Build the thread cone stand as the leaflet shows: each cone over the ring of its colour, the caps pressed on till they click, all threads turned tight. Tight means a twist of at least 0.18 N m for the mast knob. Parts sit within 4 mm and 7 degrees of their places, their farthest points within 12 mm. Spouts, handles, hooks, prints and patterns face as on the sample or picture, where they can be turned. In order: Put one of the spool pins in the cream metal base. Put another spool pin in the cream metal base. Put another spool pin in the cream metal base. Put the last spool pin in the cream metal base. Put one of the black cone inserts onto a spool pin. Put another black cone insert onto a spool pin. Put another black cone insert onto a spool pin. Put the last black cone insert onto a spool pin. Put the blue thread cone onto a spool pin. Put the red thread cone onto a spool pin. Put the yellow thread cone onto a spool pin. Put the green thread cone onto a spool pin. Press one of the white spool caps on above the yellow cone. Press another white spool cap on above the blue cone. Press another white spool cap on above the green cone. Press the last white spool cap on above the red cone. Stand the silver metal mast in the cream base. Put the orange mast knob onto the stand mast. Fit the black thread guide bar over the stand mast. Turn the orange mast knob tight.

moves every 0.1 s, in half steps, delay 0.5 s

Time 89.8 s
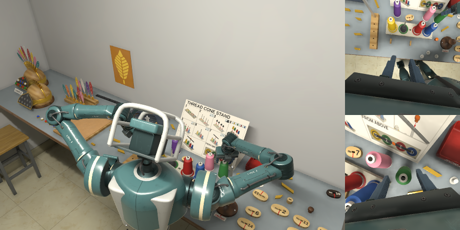C536 R563778526499594534600500502068e602705446 L459714503527592529573500432034e372677501

R500500500500500500460
R502500499500500500460
R500500500500500500460
R500500500500500500460
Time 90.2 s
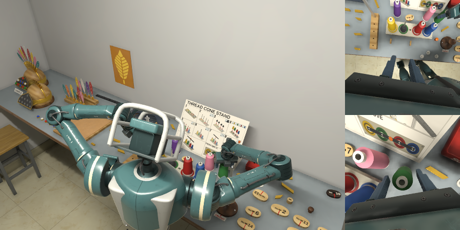C536 R563784526499594534600500502068e602707447 L459714503527592529573500432034e372677501

R500500500500498500490
R500500500500500500490
R500500500500500500490
hold
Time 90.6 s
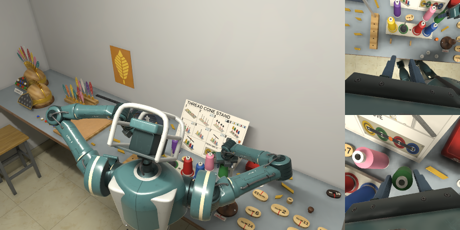C536 R563784526499594534600500502048e602707447 L459714503527592529573500432034e372677501

hold
hold
hold
R500476500e500484496 L520516499500506500500
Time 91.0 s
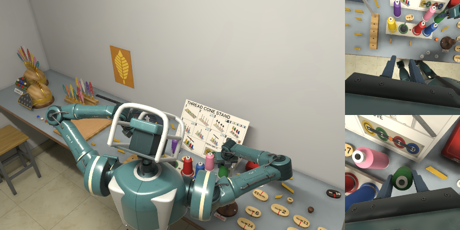C536 R563784526499594534600500503047e602707447 L459714503527592529573500432034e372677501

R498450501 L541532498500514500500
R492420502 L566552494500526500500
R479402503 L582566491500534500500
R458398510 L590576487501538497500
R434406515e476450532 L590580485501540497500e585512552
R413420518e464446549 L589584481501542497500e589520550
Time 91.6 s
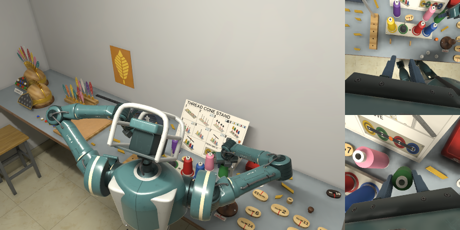C536 R563781526499594535600500503047e602705446 L462717502527592528571500430034e376676504

R402434519e456450560 L584586477501544497500e590530547
R396446520e449454563 L579588470500546496500e588542544
R392452521e440458565 L573592467500546496500e586550536
R389456523e432462567 L566596463501544497500
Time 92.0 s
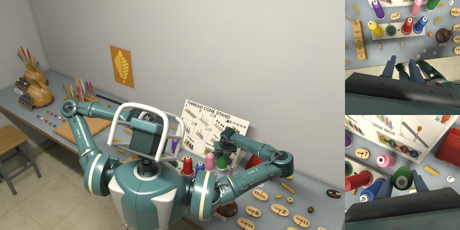C536 R557761527499594534600500503047e599696449 L479731500533592521552500414034e393677515

R390462525e427466565 L559596458499544498500
R388472530503500501500e418470565 L555598453499542498500
R387484533 L550600451500542496500
R392498535 L542598450500540496500
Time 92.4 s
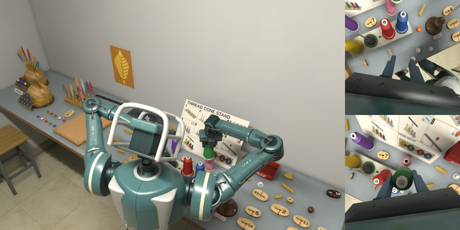C536 R535747531500594534600499503047e588686462 L497750495539591509521500402034e412686524

R400510533 L534592452499534498500
R426518527 L526574463499526498500
R453520518 L518550473501518497500e533530495
R478512511 L509526487e522512494
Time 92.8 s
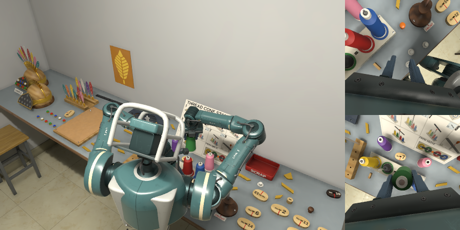C536 R511740537500594534600499503047e571680476 L509771486541591496490500401034e430699528

R493504504 L505508496500502500500e506502499
Le500502500
hold
hold
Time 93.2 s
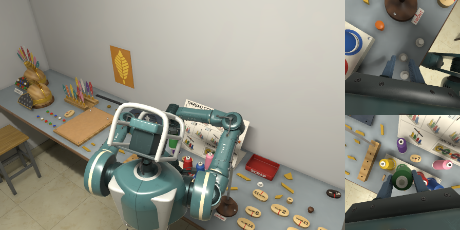C536 R492743543499594534600500503047e556681486 L516789477540591486467500406034e441711528

hold
R501520497 L496518502500500500491
R501544497 L492534502
R501568497 L494534501
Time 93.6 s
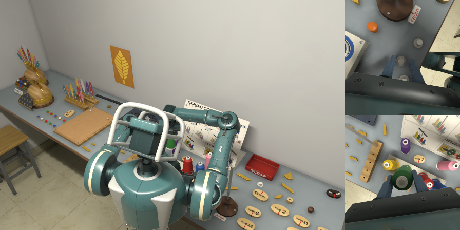C536 R490744543499594534600500503047e555682486 L517791476540590485465500406034e442711527

R501580497 L498526501
R501590497e495534516 L500522500
R500590500e493538517 L500518500500500500475
R500578500e492536515 L500510500
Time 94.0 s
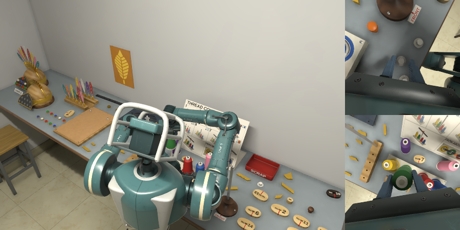C536 R491747543499594534600500503047e556683487 L516793476540591485465500406027e442714528

R502564499e493530512 L500504500
R502546499
R500532500
R500516500
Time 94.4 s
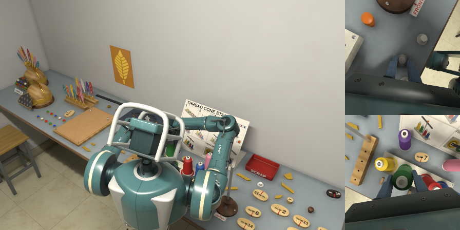C536 R491765543499594534600500503047e555691491 L516799476540591485465500406021e442718528

hold
hold
R502504499497500499510
R502500499497500499511
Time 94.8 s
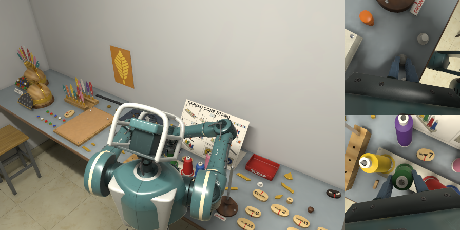C536 R491777543499594534600500503047e554696493 L516799476540590485465500406016e442718528

R500496500
R500492500500500500507 L500500500
R500474500 L500480500
R500450500 L499454503
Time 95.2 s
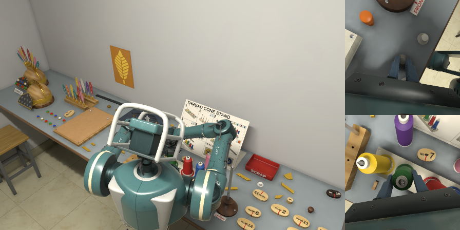C536 R491778543499594534600500503052e553696493 L516799476540590485465500406016e442718528

R502428499 L490432512e479440503
R507422496501500502469 L477422527
R529432490501498502500 L462424550
R556452486500496500500 L445432569
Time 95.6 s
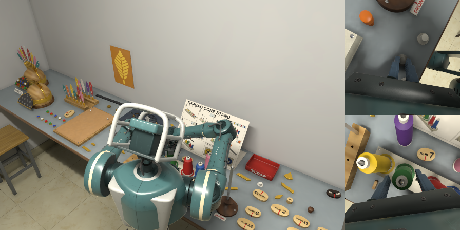C536 R491776543499594534600500503065e554695492 L516798476540590485465500406016e442717528

R585476478502494499500 L439438584
R607496468502494499500e591494440 L437446589
R616514463502494499500e595504431 L440452592
R616522463500494500500e593518426 L441454598
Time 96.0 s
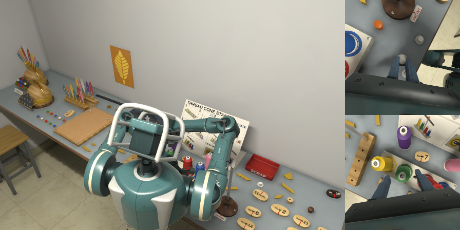C536 R493761542498594534600501504055e558688488 L511782482540590485465500406016e432704529

R613530462500492500500e588528421 L445456601
R611534463503492501500e579532417 L447460602
R613536462503494501500e570536412 L451462604
R613538462502494499500e563540407 L453466608
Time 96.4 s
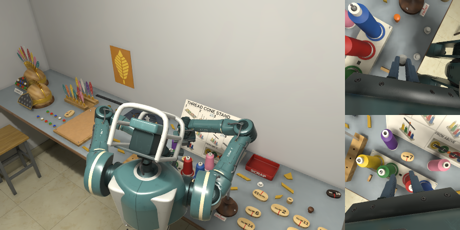C536 R515758536497593536600500508034e577687476 L498770500541590485465500406016e407698528

R611538463502492499500e554542405 L454474610
R611538463502492499500e543542406 L456482611
R611538463502492499500e536554405 L456494606
R612540465502492499500e527556409 L456504597
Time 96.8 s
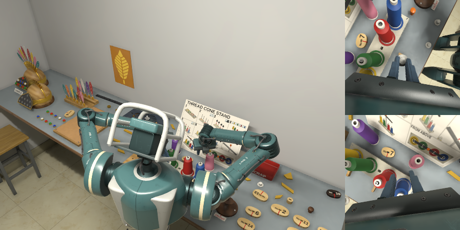C536 R539765529494592538599501513034e594694457 L486761522540590485465500406016e390699523

R612540465500494500500 L462510577
R612540465501494502500 L473512553
R612540465503492501500 L486508527
R611538468502492499500
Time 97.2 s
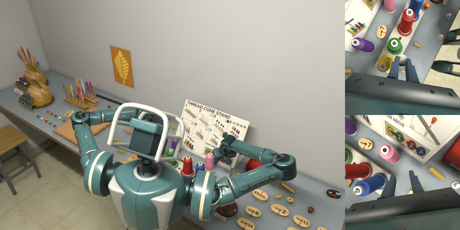C536 R563773521492592539598500519034e605704436 L476757545540590485465500406016e386702522

R606538470502494499500 L500500500
R598536472502494499500
R578530477502496499500 L500500500
R555520484502496499500
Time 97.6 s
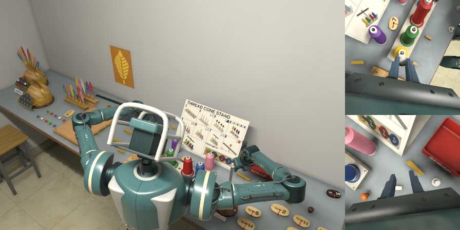C536 R587781514490591540597501524034e607712420 L470759557540590485465500406016e387704523

R528512493
hold
hold
hold
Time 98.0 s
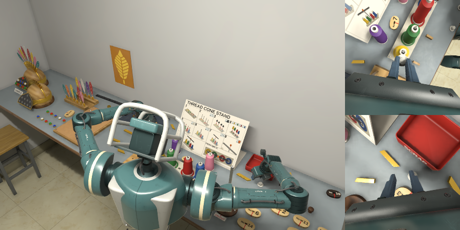C536 R608789509488590541596500528034e607715415 L470759557540590485465500406016e387704523

hold
hold
hold
hold
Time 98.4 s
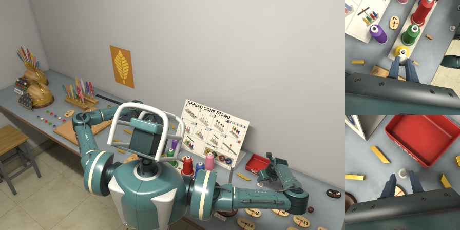C536 R612790508488590541596500529034e607716415 L470759557540590485465500406016e387704523

L513502494
L526506489
R499500498 L530506488
L526506489
L514506493
L505508497
L500510500
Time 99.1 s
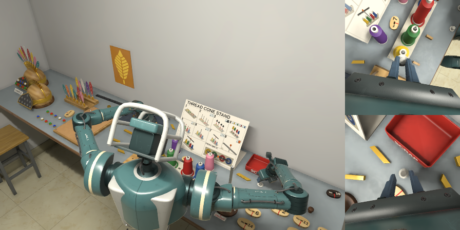C536 R612790508488590541596500529034e607716415 L471759557540590485465500406016e388704523

L500512500
L500516500
L500518500
L500512500
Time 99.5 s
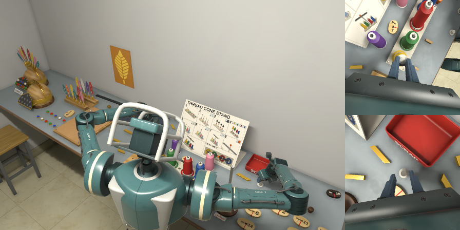C536 R612790508488590541596500529034e607716414 L476760555540590485465500406016e390704524

hold
hold
R500518504500500500491 L500520500
R499534507 L500532500
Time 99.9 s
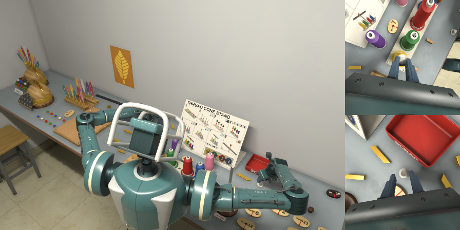C536 R612790508488590541596500529034e607716414 L476763555540590485465500406016e390706525

R501534506 L497536499
R500526504 L496534500
R500520504 L495520498
R501520502 L496504497
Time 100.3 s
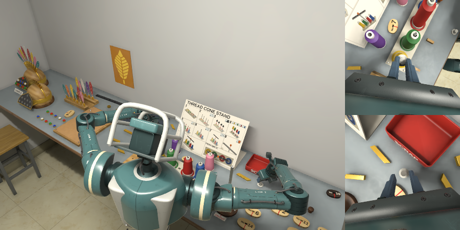C536 R611792508488590541596500529028e607716415 L476764555541590486465501406016e390706525

L497502499
hold
hold
R500500500500500500475
